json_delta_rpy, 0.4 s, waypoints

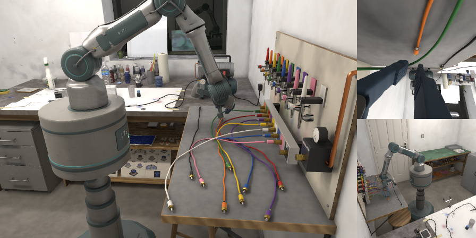R 577 250 913, 6 79 -61, -96 22 19, 20. Base. Camera 545 -966 1363, -14 91 -38, 99 13 -4

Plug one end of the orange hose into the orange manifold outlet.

{"arm": {"position": {"x": 1.4, "y": 11.9, "z": -13.2}, "rotation": {"roll": 0.2, "pitch": -1.7, "yaw": -2.5}}, "base": {"forward": -0.1, "left": 0.0, "turn_left": 0.0}}
